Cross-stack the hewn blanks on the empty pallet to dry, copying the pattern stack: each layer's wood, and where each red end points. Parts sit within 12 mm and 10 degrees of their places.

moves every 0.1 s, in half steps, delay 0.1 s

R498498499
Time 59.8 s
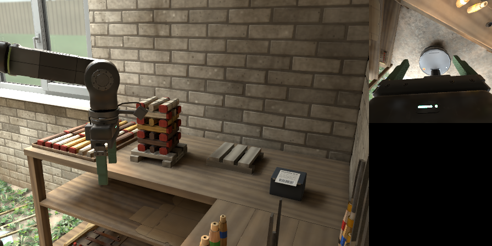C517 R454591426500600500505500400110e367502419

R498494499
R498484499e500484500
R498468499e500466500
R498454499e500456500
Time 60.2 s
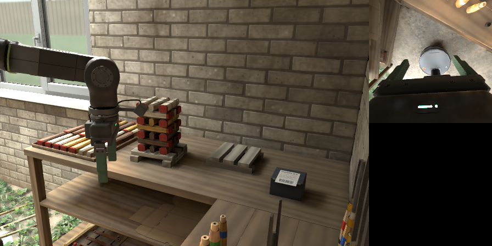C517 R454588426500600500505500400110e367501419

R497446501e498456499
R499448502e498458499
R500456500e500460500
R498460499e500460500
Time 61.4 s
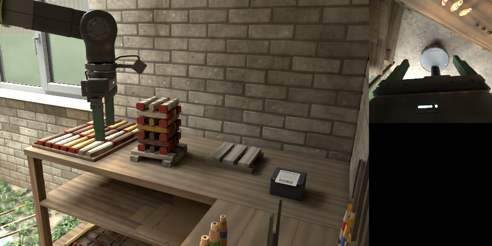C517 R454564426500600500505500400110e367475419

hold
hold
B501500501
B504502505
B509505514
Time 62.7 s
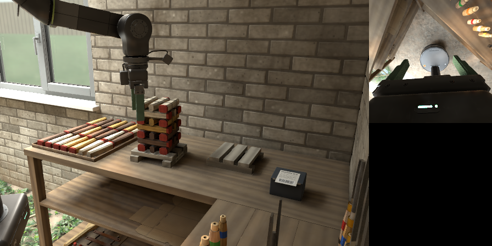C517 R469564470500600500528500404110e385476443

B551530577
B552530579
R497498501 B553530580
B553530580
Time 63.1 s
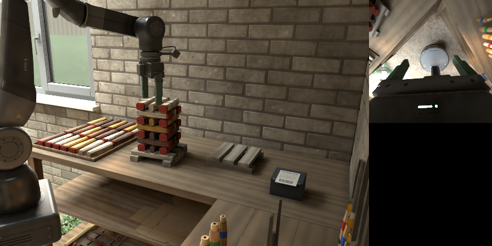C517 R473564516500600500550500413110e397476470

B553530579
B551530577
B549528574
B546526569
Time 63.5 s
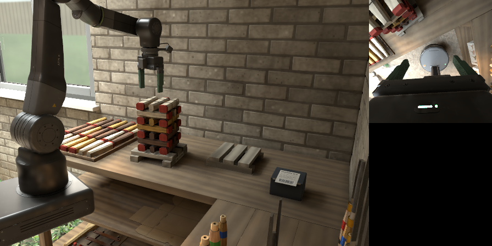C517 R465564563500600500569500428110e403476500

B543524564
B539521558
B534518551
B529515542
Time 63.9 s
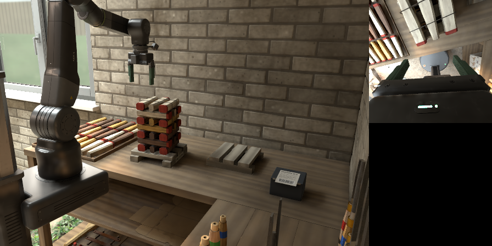C517 R450564599500600500582500443110e402476526

B523512534
B517509525
B511506516
B505503507
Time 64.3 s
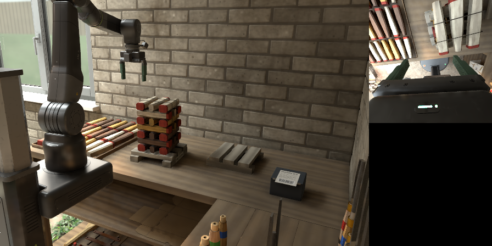C517 R439564618500600500588500452110e399476539

hold
hold
hold
hold
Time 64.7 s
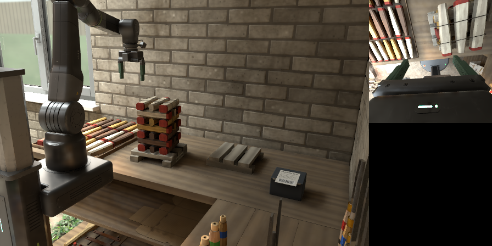C517 R438564620500600500588500453110e399476541

hold
hold
R491514509500500500460
R480532522500500500460
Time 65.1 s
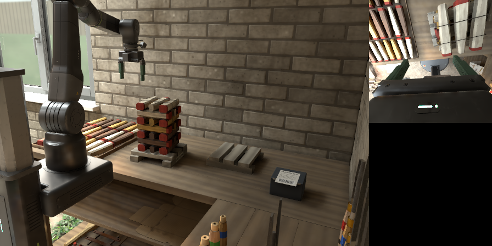C517 R438564620500600500588500453110e399476541

R468550538500500500460
R461562548
R458570553500500500460
R456572554502500501473
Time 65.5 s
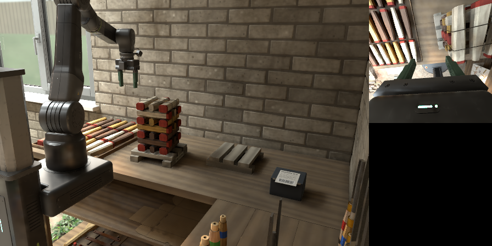C517 R431576629500600499588500453070e399478550

R455574556
R456572554
R456572554
R454572553
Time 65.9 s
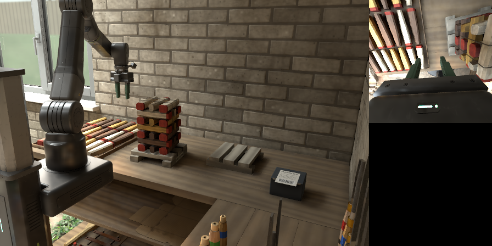C517 R421593642500600500588500453047e398484565

R456572554
R457572552
R457572552
R457572552
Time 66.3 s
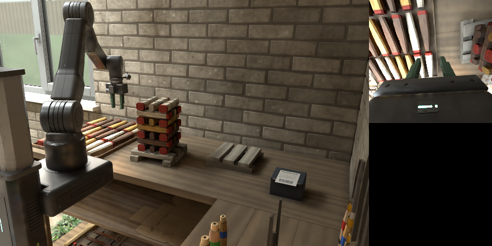C517 R411609654500600499588500453047e394493580

R456572554
R456572554
R456572554
R457572552500502500500
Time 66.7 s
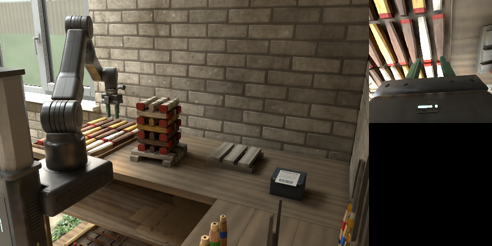C517 R401626666500600500588500453047e389506595

R457570550
R460566549
R467552540
R478536527
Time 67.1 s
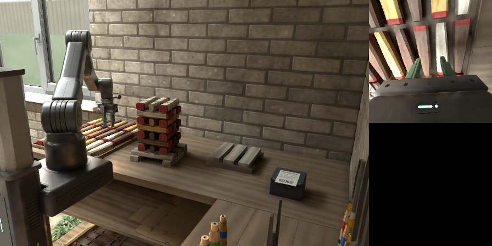C517 R392641678500600499588499452047e383521607

R489516513
hold
hold
hold
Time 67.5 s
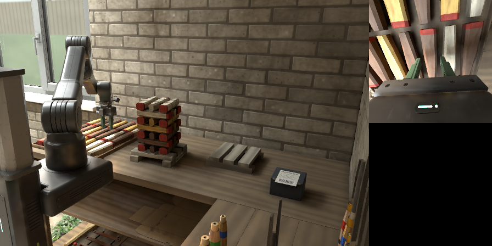C517 R389645680500600499588500452047e381526610

hold
hold
R500496496
R501496494
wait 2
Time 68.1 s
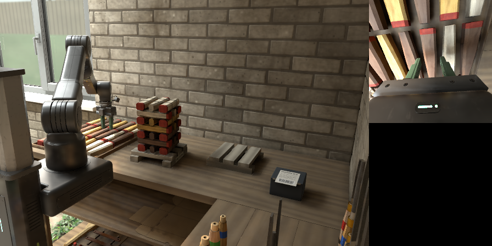C517 R389645680500600499588500452047e381526610

hold
R501516498
R501534498
R501544498
R501542498503500499500
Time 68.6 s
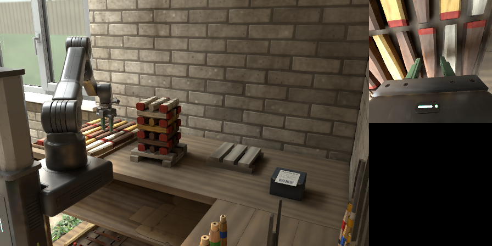C517 R389648680500600499588500452047e381528611

R501532498
R501518498
R501506498
hold
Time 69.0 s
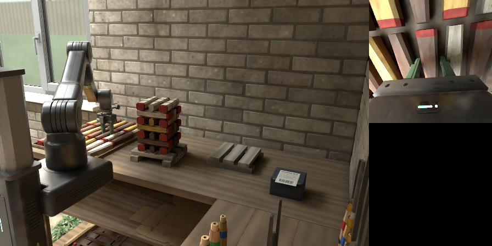C517 R389656680500600500588500452047e381533613

R501496498500500500479
hold
hold
hold
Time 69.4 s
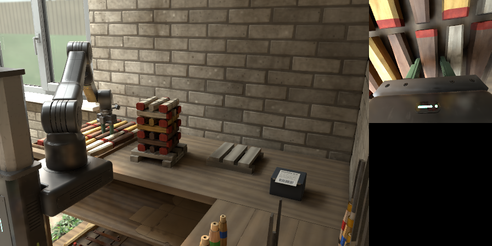C517 R390656680500600500588500452047e381533614

hold
hold
R499498497
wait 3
R501478498
R502454496
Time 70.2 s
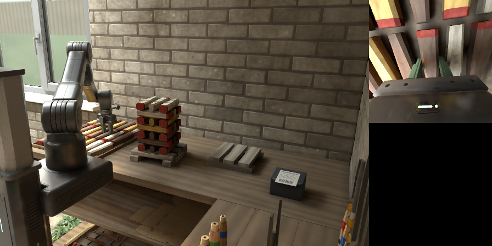C517 R389656680500600500588499452039e381533614

R506424496500496500500
R514404494500492500500
R529398490498486499500
R546400484499482497500
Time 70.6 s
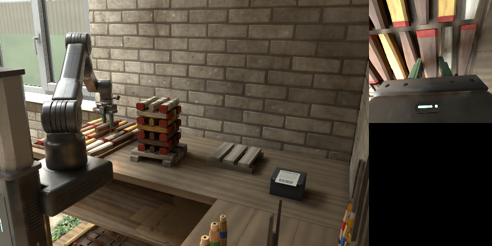C517 R393636679501600500591499458039e383520606

R558406482499480497500
R565410481499478497500
R568414480497478496500
R571416477497480496500
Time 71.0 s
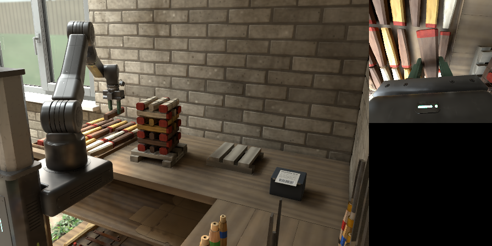C517 R404619676502600500596498471039e389511600

R573418478499480497500
R573418478500478496500
R576420477500478496500
R577422475499480497500
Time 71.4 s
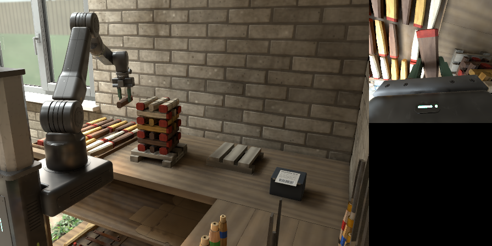C517 R423599671506600500599494489039e397501590

R579424476499480497500
R580424477500480496500
R584432474500480496500
R589440473501478498500
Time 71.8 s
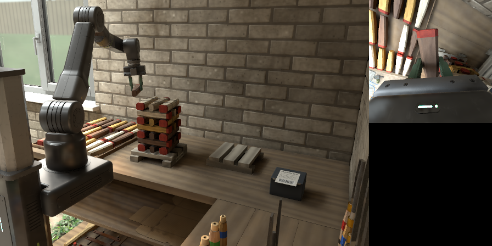C517 R438585667508600500600492502039e403497585

R596454472501478498500
R600466469500480496500
R603480468500480496500
R604488466500480496500
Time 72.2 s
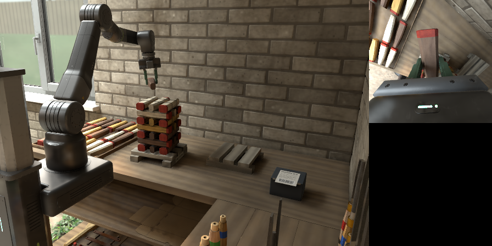C517 R459576661509600502598491519039e411495581

R604496464502480496500
R604500464502478496500
R604506466502478496500
R602514465502480496500
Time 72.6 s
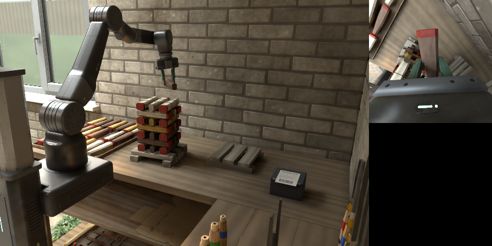C517 R483576654511599504593488534039e421497579

R598526464500480496500
R594538464500480496500
R587548463502480496500
R581556462502480496500
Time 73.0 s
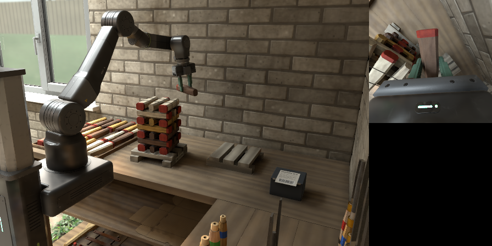C517 R504583647512599507586486548039e432501579

R578562463502478496500
R577564462501478498500
R577564462501480498500
R576564464504480497500
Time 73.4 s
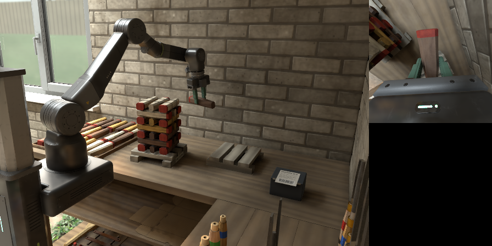C517 R522597638512599510577485562039e444508578

R574566463504480497500
R574566463502480496500
R573566465502480496500
R571566464502480496500
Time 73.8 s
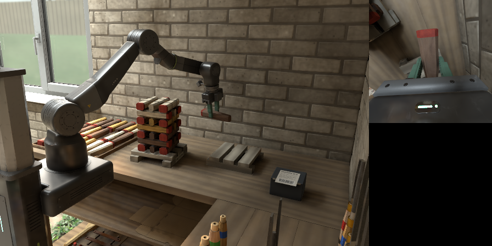C517 R539612631512598513566482573039e457519578

R572566462504478497500
R574566463504478497500
R571564464504480497500
R565560467504480497500
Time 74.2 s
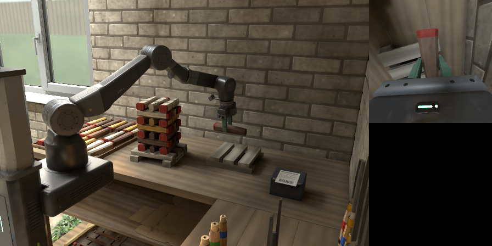C517 R556628623510598517553480582039e470533576

R551546474502484496500
R534532481501490498500
R516514490501494498500
hold
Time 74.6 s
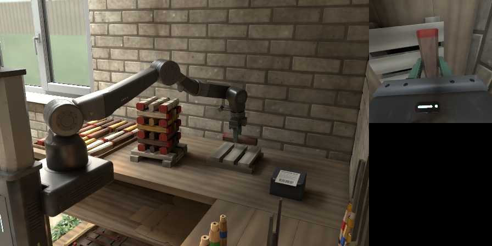C517 R566638618509598519544478587039e479548573

hold
hold
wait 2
R496496500
R493496501
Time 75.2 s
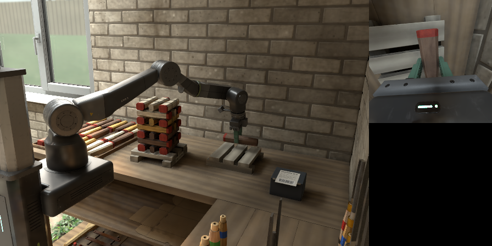C517 R567638618510598520543478587039e479549573

hold
hold
hold
R496516500
R496534500
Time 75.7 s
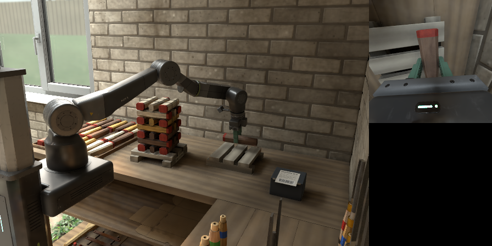C517 R566638618510598520543478587039e479548573

R496532500
R497516501500500500517
R498504499
R498500499
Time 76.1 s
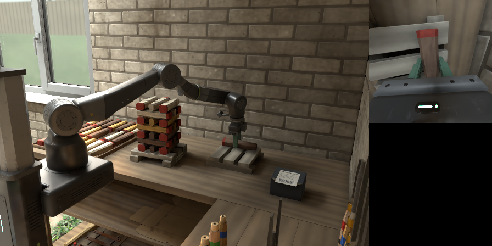C517 R566644618510598520543478587039e480552574

hold
hold
hold
R496476498
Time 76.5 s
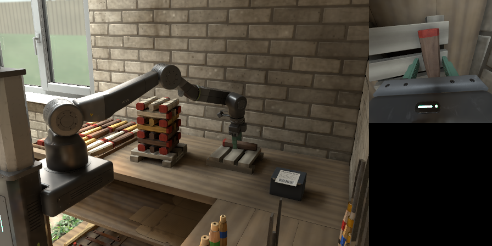C517 R566644618510598520543478587056e480552574

R496454500
R489434504500506500500
R479430512499512502500
R458436531498516504500
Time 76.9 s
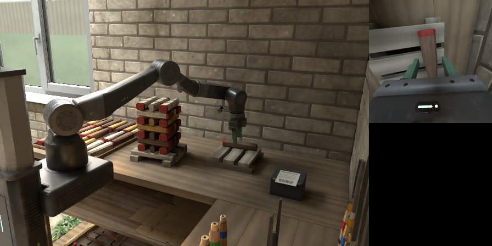C517 R565636619510598519545478587056e478547574

R436454549498522504491
R419472560500526504500
R413484564500526504500
R412494566499526506500
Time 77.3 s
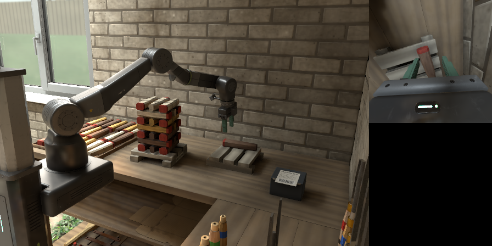C517 R553626628510598517559480578055e469535578

R409498567499526506500
R409500567500524504500
R409500567500524504500
R408500569500526504500
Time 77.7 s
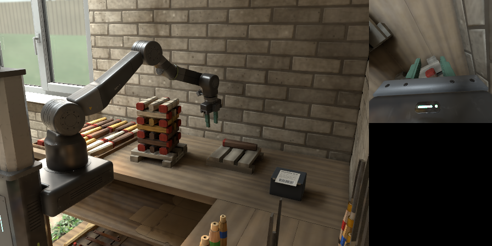C517 R533626643509598515574483566047e458529586

R408502569500526504500
R409504567502524505500
R410504565502524505500
R408504564502526505500
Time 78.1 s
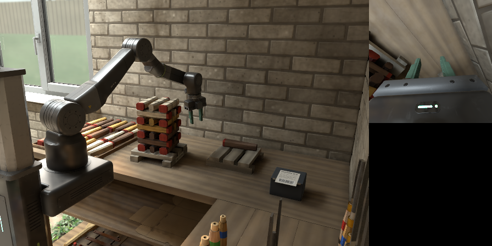C517 R514626658509599513585486550047e447527594

R406504561502526505500
R405504558502526505500
R403502557502526505500
R404504555503524504500
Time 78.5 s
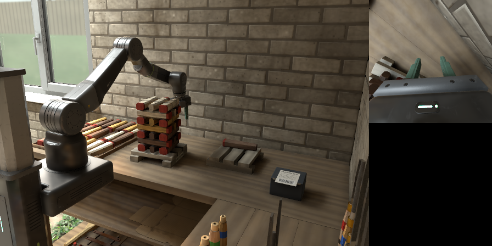C517 R493628672508599513594489532047e436527600

R402504554503524504500
R401506552505526504500
R401506552505526504500
R402508550502526505500
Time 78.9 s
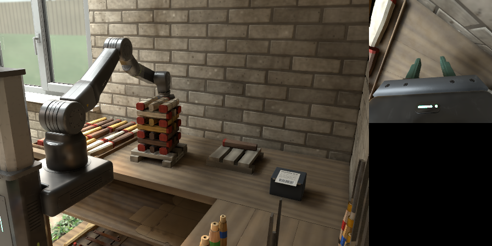C517 R472629684507599513599491513047e424528606

R401512552502526505500
R404516551505524504500
R404518551505524503500
R405522549505526503500
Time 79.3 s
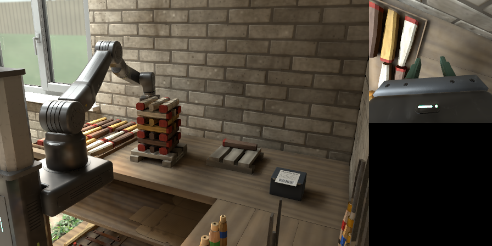C517 R450632696507599514600494493047e413532612

R405524549505526504500
R407528548505526504500
R407530548505524503500
R410530547505524503500
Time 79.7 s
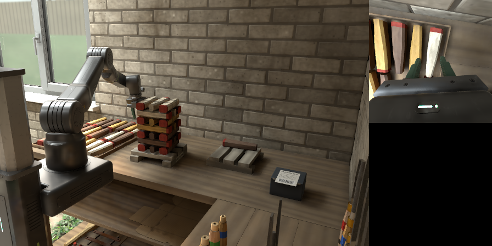C517 R429638707507599515596497473047e401541617

R415528545505524503500
R434522534504520502500
R455514523504514502500
R479504510504508502500
